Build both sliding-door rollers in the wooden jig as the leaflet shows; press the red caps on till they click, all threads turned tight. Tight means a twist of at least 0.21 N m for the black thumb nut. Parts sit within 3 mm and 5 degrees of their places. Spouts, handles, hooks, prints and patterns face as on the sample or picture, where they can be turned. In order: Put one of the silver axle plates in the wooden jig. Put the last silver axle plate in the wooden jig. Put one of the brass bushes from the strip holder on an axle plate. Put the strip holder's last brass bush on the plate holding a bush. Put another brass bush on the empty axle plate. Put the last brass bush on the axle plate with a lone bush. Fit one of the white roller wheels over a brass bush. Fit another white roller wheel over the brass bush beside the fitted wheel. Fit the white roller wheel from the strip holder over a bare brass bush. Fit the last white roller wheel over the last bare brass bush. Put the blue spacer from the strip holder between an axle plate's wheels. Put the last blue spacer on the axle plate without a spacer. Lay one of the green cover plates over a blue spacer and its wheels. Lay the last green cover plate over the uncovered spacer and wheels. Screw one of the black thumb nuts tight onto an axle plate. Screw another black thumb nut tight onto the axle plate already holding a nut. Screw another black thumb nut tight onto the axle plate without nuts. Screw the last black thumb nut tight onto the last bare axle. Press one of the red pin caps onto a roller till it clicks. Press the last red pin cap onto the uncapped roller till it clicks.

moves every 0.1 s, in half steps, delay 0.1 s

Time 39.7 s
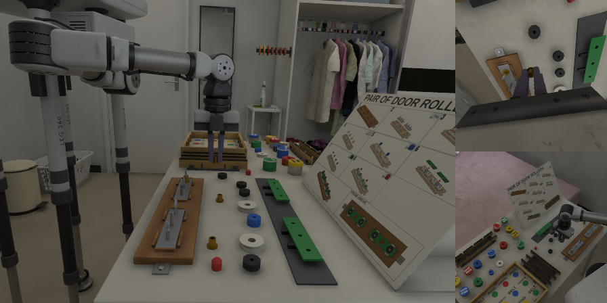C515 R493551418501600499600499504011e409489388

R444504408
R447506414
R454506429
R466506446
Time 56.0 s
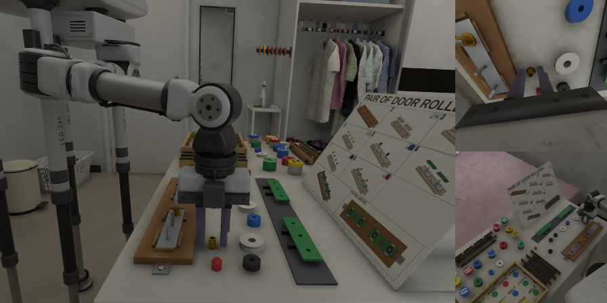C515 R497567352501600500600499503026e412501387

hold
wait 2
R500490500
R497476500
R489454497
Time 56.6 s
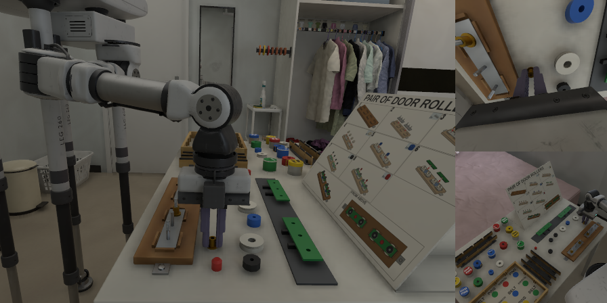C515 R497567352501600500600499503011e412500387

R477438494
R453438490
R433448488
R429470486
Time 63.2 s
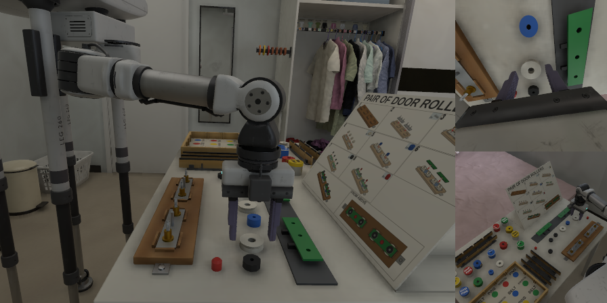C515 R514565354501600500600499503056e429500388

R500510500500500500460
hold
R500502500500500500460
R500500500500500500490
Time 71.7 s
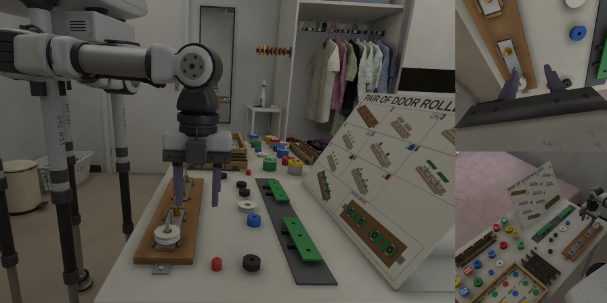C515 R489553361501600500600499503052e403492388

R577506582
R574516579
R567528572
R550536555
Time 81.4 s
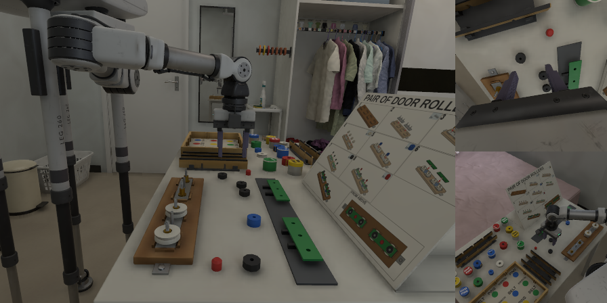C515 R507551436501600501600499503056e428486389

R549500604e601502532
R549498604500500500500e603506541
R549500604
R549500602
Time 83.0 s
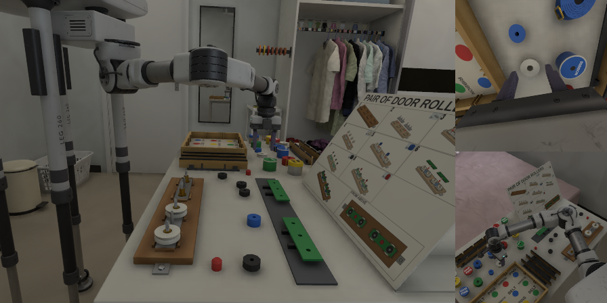C515 R538562504501600501600499503056e487492428

hold
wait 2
R497506500499500501500
R497514500
R499524501
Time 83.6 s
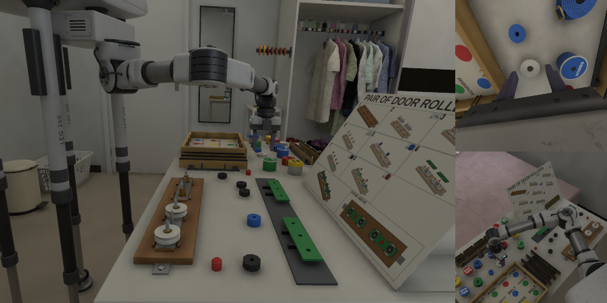C515 R537563504501600501600499503056e487493428

R499526501499500499460
R500520500499500499460
R500510500500500500460
hold
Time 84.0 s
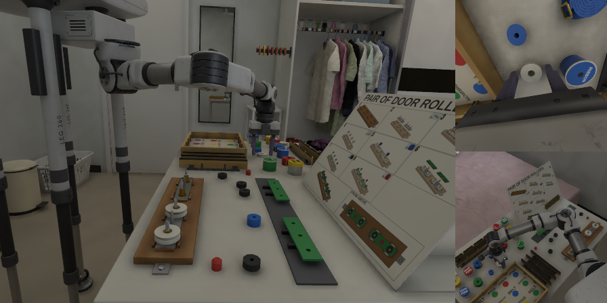C515 R537567504501600500600499503056e488495428

R500502500
R500500500500500500460
R500500500500500500490
R500500500500500500490
R500500500500500500490
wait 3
R499490499
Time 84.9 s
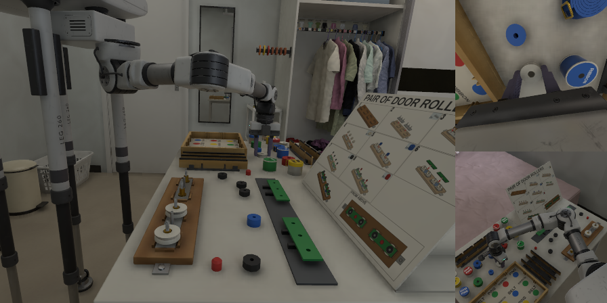C515 R537568504501600500600499503041e488495428

R499478496
R494456489
R489438477
R473434453
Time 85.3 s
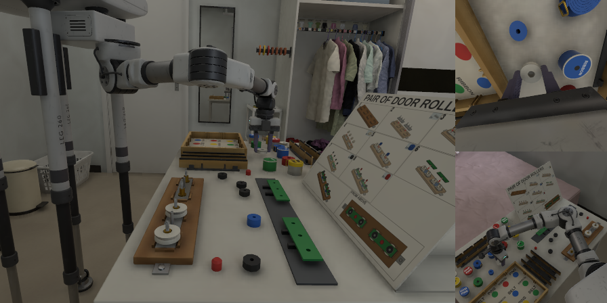C515 R537563503501600500600499503041e487493427

R461442428497500500500
R450462411
R447480405
R446492401
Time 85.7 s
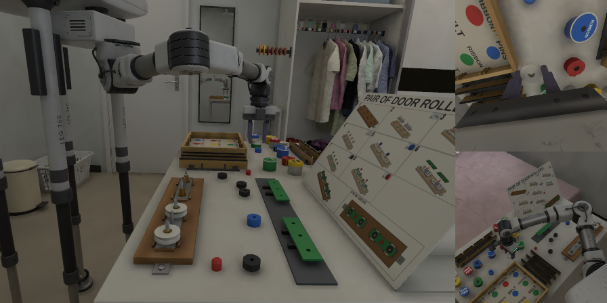C515 R528551487501600499600499503041e477485416

R446498401e409504427
R444500400
R444500400
R446500401
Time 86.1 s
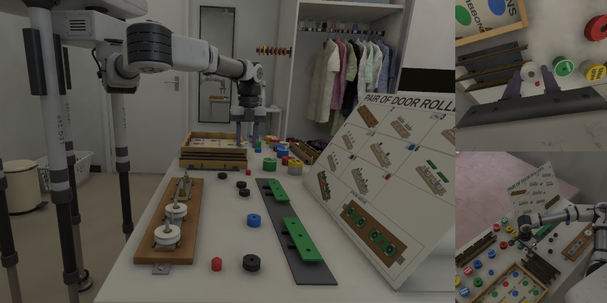C515 R517551466501600499600499503041e458485401

R444500403
R444500403
R446500401
R446500401
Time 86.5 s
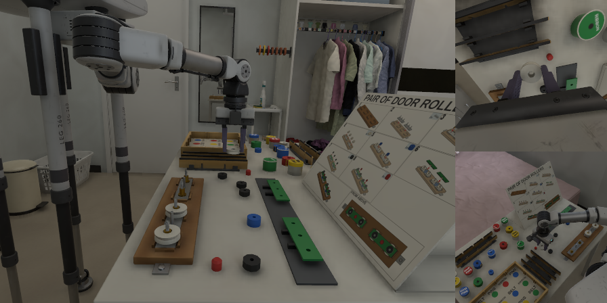C515 R505551446501600499600499503041e436485391

R446500401
R446500401
R446500401
R446500401500500500500
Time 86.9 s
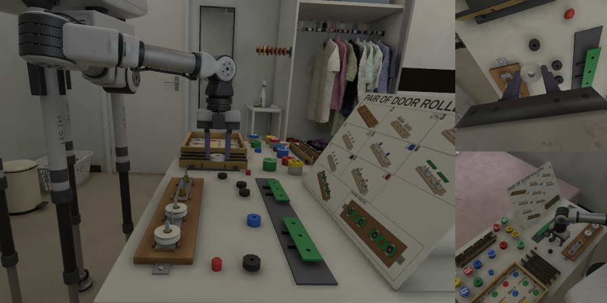C515 R494551425501600499600499503041e414485388

R446500401
R447502403e421512512
R450504408e434512513
R459506425e449510512
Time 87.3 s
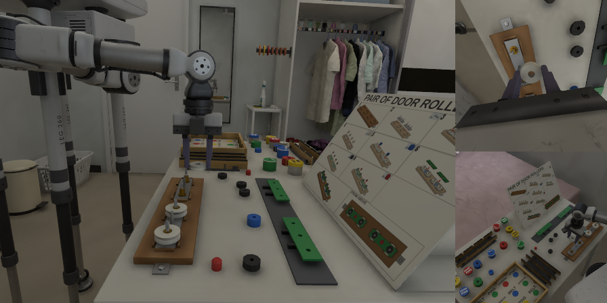C515 R483551404501600499600499503041e395487389

R469508444
R483510466
R493510484
hold
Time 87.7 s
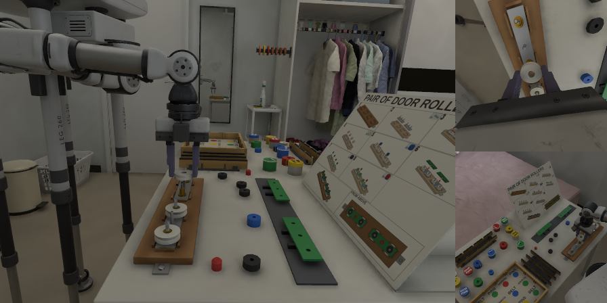C515 R477553394501600499600499503041e386489391

hold
hold
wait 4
R499502501
R496506504
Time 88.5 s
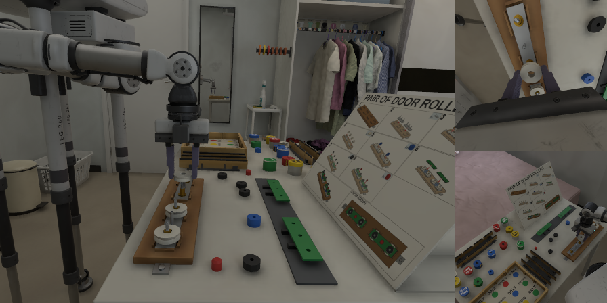C515 R477553394501600498600499503041e386489391

R497508506
R499510504
R499512501
R500512500
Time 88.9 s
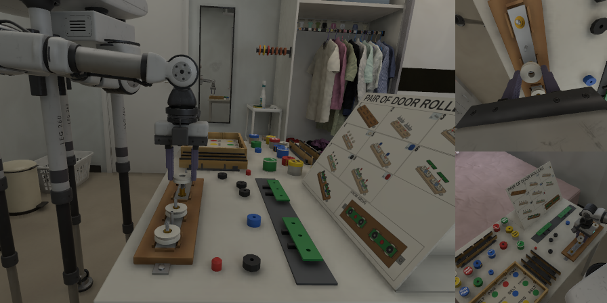C515 R477555395501600498600499503041e386490391

R500512500
R500512500
R500512500
R500512500
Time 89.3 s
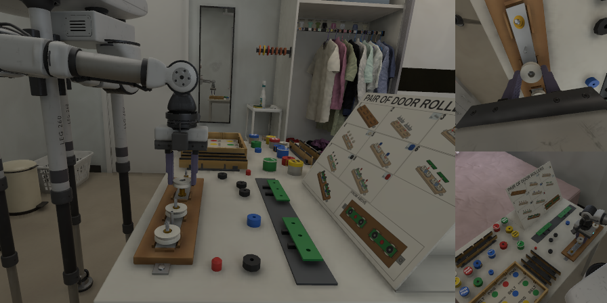C515 R477558395501600498600499503041e386491391

R500512500
R500512500
R500512500
R500512500
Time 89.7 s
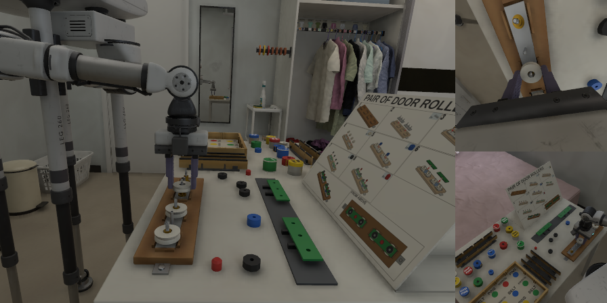C515 R477560395501600498600499503041e386492391

R500512500
R500510500
R500510500
hold
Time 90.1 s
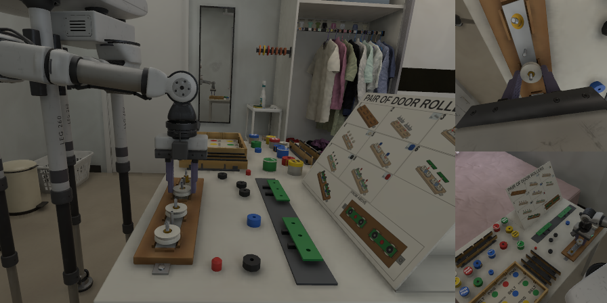C515 R477562395501600498600499503041e386494391

hold
R500500500
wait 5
R500500500500500500512
hold
hold
hold
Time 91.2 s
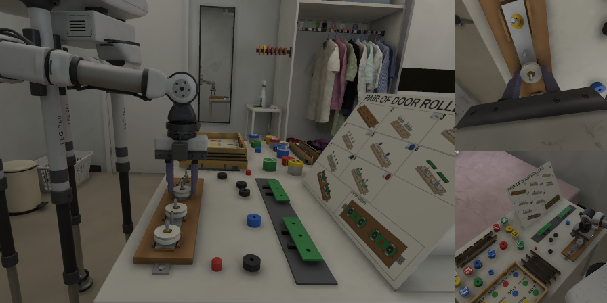C515 R477563395501600498600499503041e386494391

hold
hold
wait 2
R500490500500496500500
R501478501500494500500
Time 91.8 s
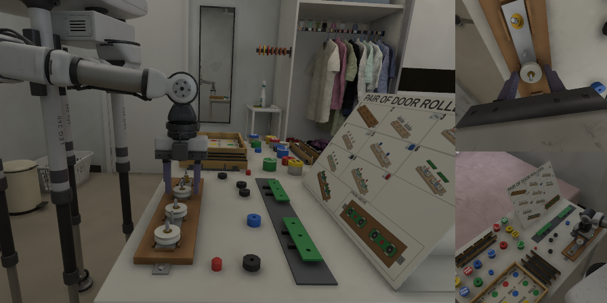C515 R477563395501600498600499503053e386494391

R506462508499490499500
R514454523500488497500
R529458548499488499500
R541466572499488499504
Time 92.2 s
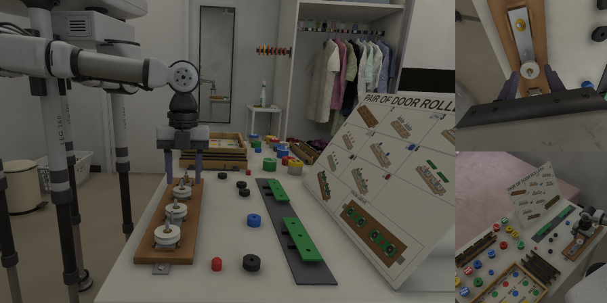C515 R478556397502600498600498509053e386490391

R551476590499488499500
R554482596499488499500
R557486599499488499500
R556488600499490499500
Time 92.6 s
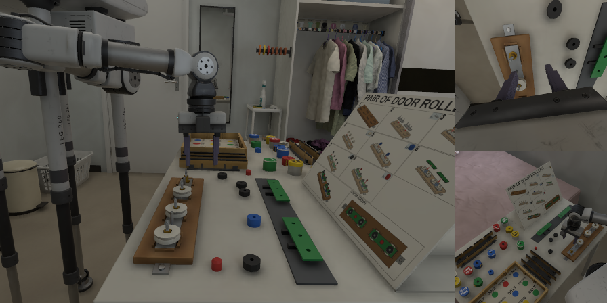C515 R488550414503600497598498518057e399486389

R556490600499488499500
R557492599499488499500
R557494599499488499500
R557496599499488499500
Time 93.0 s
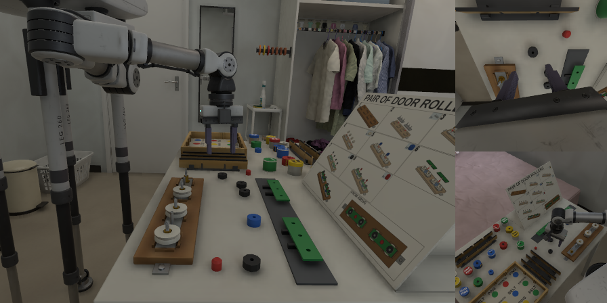C515 R499548435504600496597497526057e420483389

R557498599499488499500
R557498599500488497500
R556498597500488497500
R556496597497488497500
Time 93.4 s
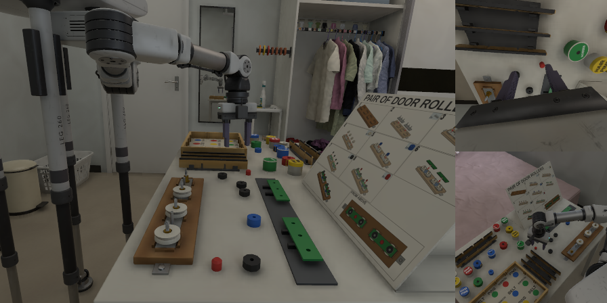C515 R511547456505600495594497534057e444482395

R557498599497488497500
R557498602499488499500
R556500600499488499500
R557500599499488499500e588508576
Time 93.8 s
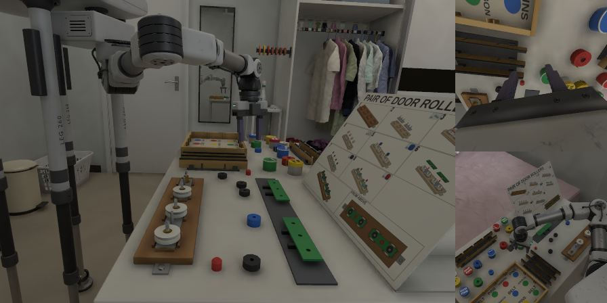C515 R521547474507600494591496541057e465481407

R557502599497488497500e581510580
R557502599499488499500
R557502599499488499500
R557502599497488497500
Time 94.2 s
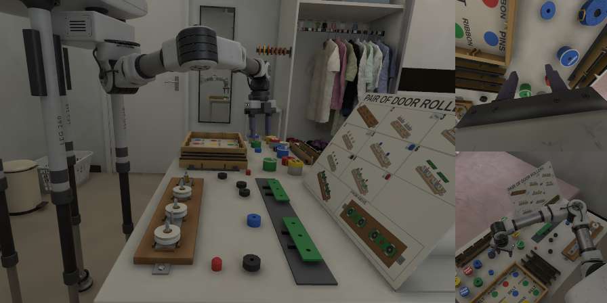C515 R534547498508599493587497550057e483482424

R556502600497488497500
R556502600499488499500
R557506599499488499500
R558508597497488497500
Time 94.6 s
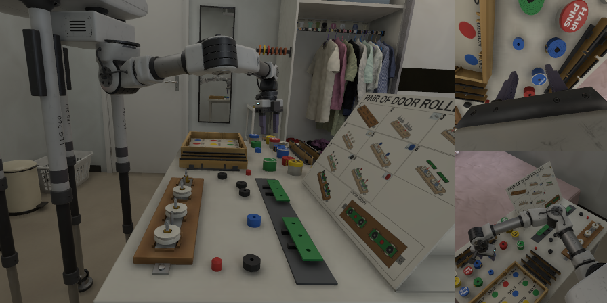C515 R546547519509599492582497557057e495484445

R558508600497488497500
R557510599497488497500
R557514599499488499500
R557518596499488499500
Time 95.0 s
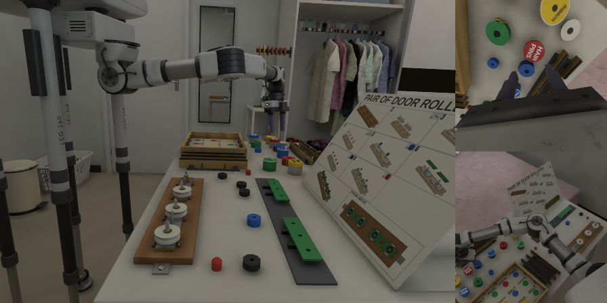C515 R557549540510599491577498564057e501487469

R554526587497488497500
R546532573499488496500
R528540545499490496500
R514544520499492499500
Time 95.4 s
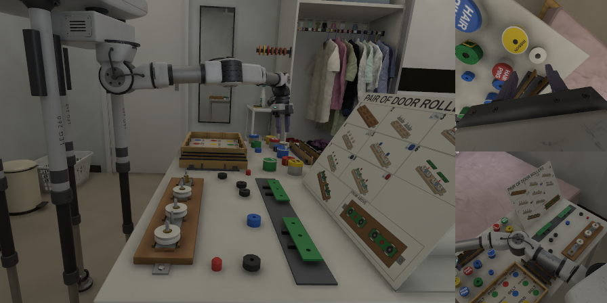C515 R567554558512599490571499570057e500494496

R506536503499494499500
R503522500
R501508499
hold
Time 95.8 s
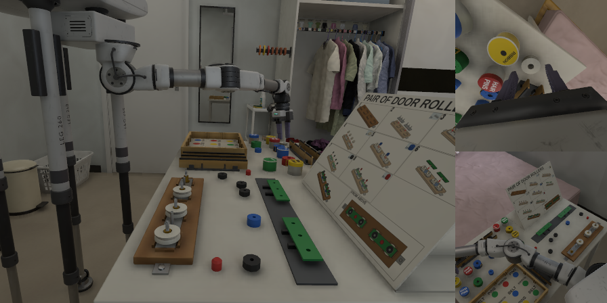C515 R569561561513599490568499573057e499498501

hold
hold
hold
R500506500
R500516500
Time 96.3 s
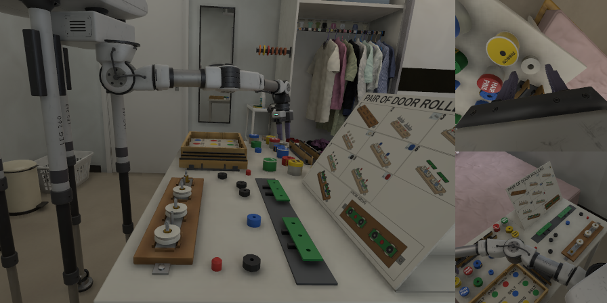C515 R569561561513599490568498573057e499498501

R500526500
R500530500500500500460
R500524500500500500460
R500514500500500500460
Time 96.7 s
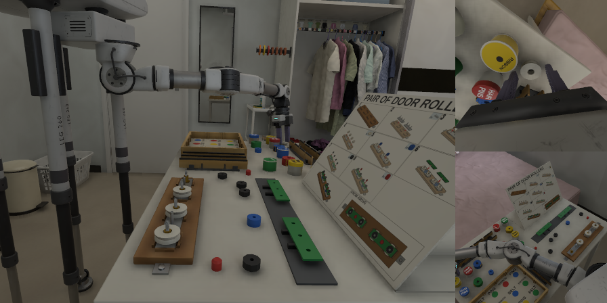C515 R569567561513599490568499573057e499500501

hold
R500500500500500500460
R500500500500500500490
R500500500500500500490
R500500500500500500490
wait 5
R500490500500504500500
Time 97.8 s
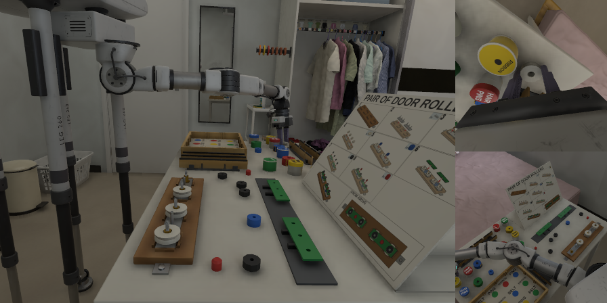C515 R569568561513599490568499573040e499501501

R500476500500508500500
R500452500500510500500
R499436499500512500500
R491432489501512501500
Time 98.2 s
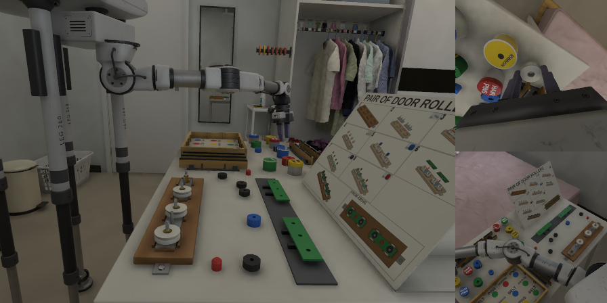C515 R569561561512599489572498569040e499499502

R481440473501512501500
R467456445500512500500
R452470424500514500500
R442482408500514503500
